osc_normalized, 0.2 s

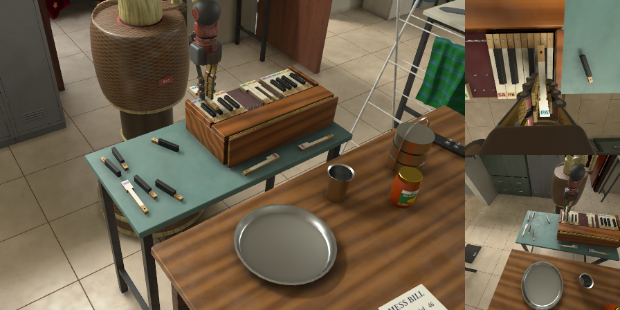R 486 -7 167, 0 -2 -100, 1 -100 2, 12. Base. Camera 1565 -721 975, -61 47 -64, 59 81 4

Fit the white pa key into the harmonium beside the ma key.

[0.049, 0.325, -0.001, 0.001, -0.004, -0.013, 0.99, 0.000, 0.000, 0.000]
